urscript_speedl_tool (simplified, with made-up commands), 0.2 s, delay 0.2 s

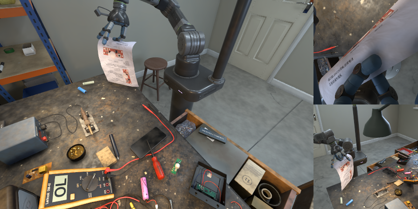R -200 287 723, -18 90 -39, 37 43 82, 71, tips 0 -90 146, 115 0 128, 0 -3 137, 16 -2 119. Camera 532, 1 70 71, 100 -1 0

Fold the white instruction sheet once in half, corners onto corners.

speedl(in_tool([-0.001, -0.095, 0.142, 0.07, -0.02, 0.01]), a=5)
rq_move(159)
set_thumb([0.000, 0.000, 0.000])
set_index([0.000, 0.000, 0.000])
set_middle([0.000, 0.000, 0.000])
set_ring([0.000, 0.000, 0.000])
